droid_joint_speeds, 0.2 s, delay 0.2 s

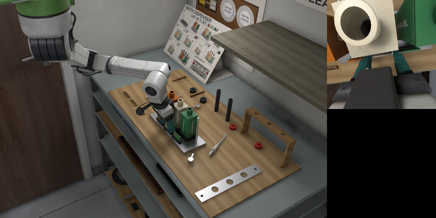R joints -64 53 104 117 -39 -87 -55, 708 -44 59, 26 0 -97, -1 -100 0, 56. Torso joints 569. Base. Camera 154 -934 950, 41 68 -61, 86 -51 0

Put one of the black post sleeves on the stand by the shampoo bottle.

[0.11, 0.16, -0.28, 0.27, -0.21, -0.28, -0.10, 0.58, 0.002, 0.000, 0.000, 0.00]
